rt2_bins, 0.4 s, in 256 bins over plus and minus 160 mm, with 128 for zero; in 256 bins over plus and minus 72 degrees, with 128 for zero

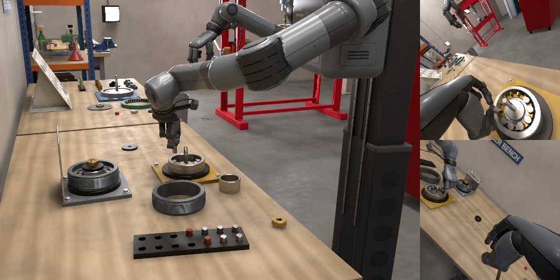R 356 -468 266, 0 -1 -100, 95 33 0, 17, tips 17 30 124, 25 63 125, 6 63 125, -13 40 67. L 498 -59 86, -1 0 -100, 16 99 0, 1, tips 17 -33 108, 25 -56 109, 6 -44 67, -13 -42 60. Camera 574 1158 492, -15 -94 -30, -99 15 0

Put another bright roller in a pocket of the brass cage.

0 128 128 128 128 128 128 211 128 128 128 128 128 128 128 128 128 128 128 128 128 127 123 128 128 128 255 128 128 128 128 128 128 128 128 128 128 128 128
